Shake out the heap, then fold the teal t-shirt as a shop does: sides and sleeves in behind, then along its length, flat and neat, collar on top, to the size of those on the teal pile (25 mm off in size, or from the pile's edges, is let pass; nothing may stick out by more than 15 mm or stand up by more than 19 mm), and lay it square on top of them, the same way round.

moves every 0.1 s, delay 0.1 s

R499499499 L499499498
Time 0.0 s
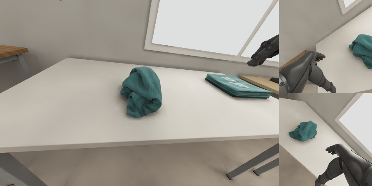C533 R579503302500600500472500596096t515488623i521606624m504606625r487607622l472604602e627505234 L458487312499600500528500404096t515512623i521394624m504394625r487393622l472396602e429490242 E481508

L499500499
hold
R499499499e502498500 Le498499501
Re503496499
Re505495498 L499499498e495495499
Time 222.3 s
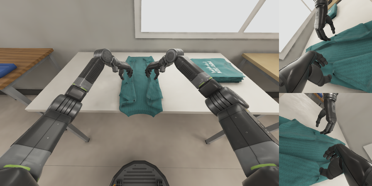C548 R523607390500599511415495553037t515521624i521573625m504573626r487573622l472575609e581573308 L478607390500599510415506448036t515479624i521428625m504427625r487428621l472425609e427581307 E500542

hold
hold
hold
hold
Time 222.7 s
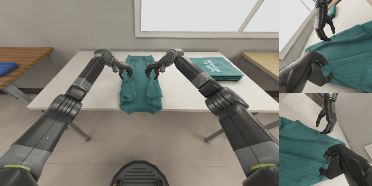C548 R523608390500599510415495553037t515521624i521573625m504573626r487573622l472575609e581573307 L478608390500599510415505448036t515479624i521428625m504427625r487428621l472425609e427581306 E500542

hold
hold
hold
hold
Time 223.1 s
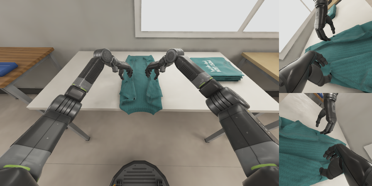C548 R523607389500599511415495553037t515521624i521573625m504573626r487573622l472575609e582573307 L478607389500599510415505448036t515479624i521428625m504427625r487428621l472425609e426581306 E500542

hold
hold
R501497495500501500500t500503500i500497500m500495500r500496500l500496500 L498496494500497500500t500503500i500497500m500497500r500497500l500497500
R501495491499503500500t500505500i500496500m500494500r500495500l500495500 L496493488499493500500
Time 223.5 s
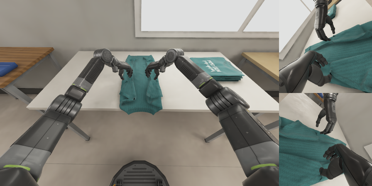C548 R523607389500599511415495553037t515521624i521573625m504573626r487573622l472575609e581573307 L478607389500599510415505448036t515479624i521428625m504427625r487428621l472425609e426581306 E500542

R502492486498505500500i500496500r500495500l500495500 L494490481498488499500
R502490482497506501500t500504500i500496500m500495499r500495500l500495500 L493488476497485499500
R503490480497506501500t500503500i500496500m500497500 L492488474497484499500
R502491480497506500500t500499500i500499500m500499500 L493489474497484499500
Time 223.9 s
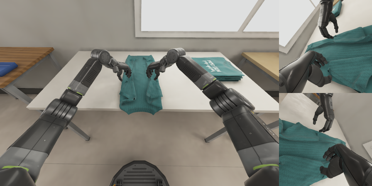C548 R524605385501600508418496558027t515526624i521568625m504566625r487567622l472569609e586573305 L476604383500600508424505436042t515481624i521425625m504425625r487425621l472422609e420585302 E500542

R502491480497507500500t500507498i500497499m500498499 L494491474497483499500
R502492479497507500500t500501500i500498500m500499500 L495491475496483500500
R502494478496507501500t500504500i500498500m500499500 L496493475496483500500
R502495479496507501500t501509498i500495499m500497499 L498494475497483499500
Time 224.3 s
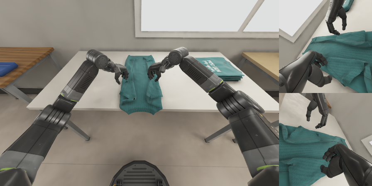C548 R524602377501600504424498565019t515530623i521565625m504564625r487565622l472567609e592573302 L473601373499600504440503420042t515482624i521425625m504424625r487425621l472422609e414588298 E500542

R502497478497507501500t500500501i500500501m500501500 L498497475498483499500
R502498478498507500500i500501501 L499498475498483500500
R501499478499507500500m500502501 L500500475498484500500
R501499478500508500500 L501500476499484500500
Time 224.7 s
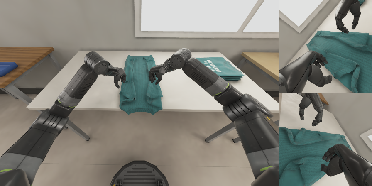C548 R525601368500600500431500572017t515532624i521564626m504564625r487565622l472567609e597574299 L472600363500600501461501408042t515482624i521425625m504424625r487425621l472422609e412591295 E500542

R501500477500508500500 L502501476500483500500
R501500477500508500500e511500493 L503501476500483501500
R501500478499507500500 L503502476499483501500
R501501478499507500500 L503503476499483500500
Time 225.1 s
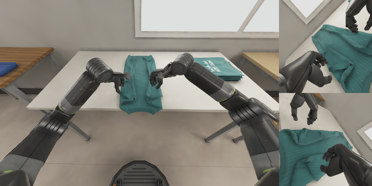C548 R525601360500600501439499580020t515530625i521564626m504564625r487565622l472567609e601575296 L473600354500600501483501401042t515482624i521425625m504424625r487425621l472422609e413595294 E500542

R501503478500507500500 L504504476500483500500
R500503479500507500500 L505505477500484501500
R500503482500506500500 L505504481499487501500e509503501
R500502487500504500500 L504503487499490500500e505500502
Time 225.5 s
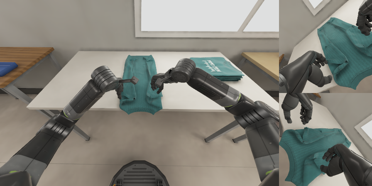C548 R526602352500600501446499584020t515530625i521564626m504564625r487565622l472567609e605576293 L474602346500600501504501400042t515482624i521425625m504424625r487425621l472422609e417598293 E500542

L502502493500494500500
R500500497
hold
hold
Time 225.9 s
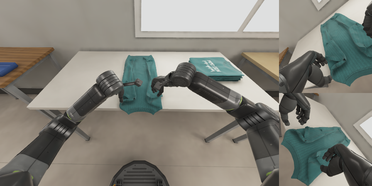C548 R526603348500600500451500587020t515530625i521564626m504564625r487565622l472567609e606577292 L475604341500600500517500401042t515482624i521425625m504424625r487425621l472422609e418599293 E500542

R499503498 L500502500
R498508497 L501506502
R498514496 L501512504
R498517495 L502516505
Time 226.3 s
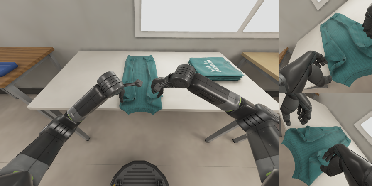C548 R526606348500600500451500587020t515530625i521564626m504564625r487565622l472567609e606578292 L476605342500600500516500401042t515482624i521425625m504424625r487425621l472422609e418599293 E500542

R498520496500501500500 L501518504
R498521496 L501518503
R499521498 L500518501500500500500
R500519499 L500519500
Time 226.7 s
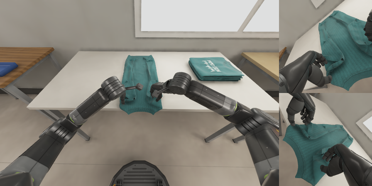C548 R525614346500600500451500587020t515530625i521564626m504564625r487565622l472567609e606582290 L476613344500600500516500401042t515482624i521425625m504424625r487425621l472422609e417602291 E500542

R500516499 L499515499
R500512499 L499511499
R500506499 L499505499
hold
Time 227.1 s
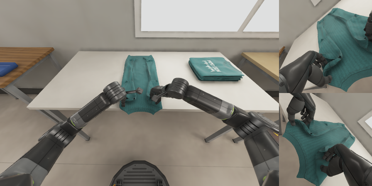C548 R525620346500600500451500587020t515530625i521564626m504564625r487565622l472567609e606585288 L476618344500600500516500401042t515482624i521425625m504424625r487425621l472422609e417604288 E500542

L500499499
Rt500499500
hold
Lt500499500l500502500
Lt500494500i500505500m500505500r500505500l500506500
Lt500495500
Rt500499499 Lt500495500m500505500l500506500
